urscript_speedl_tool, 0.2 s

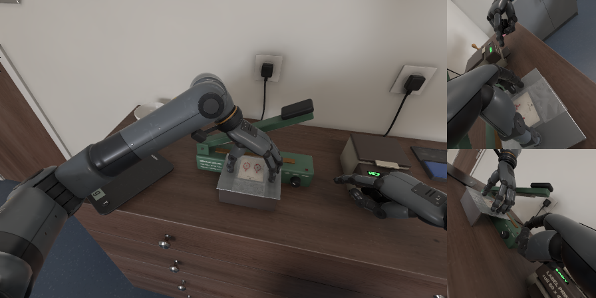R 287 387 261, -22 90 37, -45 -43 78, 0, tips 35 77 94, 29 110 121, 6 40 65, -13 37 59. L 69 400 365, 1 100 0, -98 1 21, 85, tips 17 4 123, 28 -97 124, 6 -97 124, -17 -97 121. Camera 1324, 0 67 75, 100 0 0

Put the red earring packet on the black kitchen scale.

speedl(in_tool([0.000, 0.000, 0.000, 0.00, 0.00, 0.00]), a=5) # right
rq_move(255) # right
set_thumb([0.000, 0.000, 0.000]) # right
set_index([0.000, 0.000, 0.000]) # right
set_middle([0.000, 0.000, 0.000]) # right
set_ring([0.000, 0.000, 0.000]) # right
speedl(in_tool([0.002, 0.002, -0.009, 0.00, 0.00, 0.00]), a=5) # left
rq_move(57) # left
set_thumb([-0.001, -0.039, 0.001]) # left
set_index([-0.001, 0.038, 0.003]) # left
set_middle([0.000, 0.035, 0.000]) # left
set_ring([0.005, 0.026, 0.000]) # left
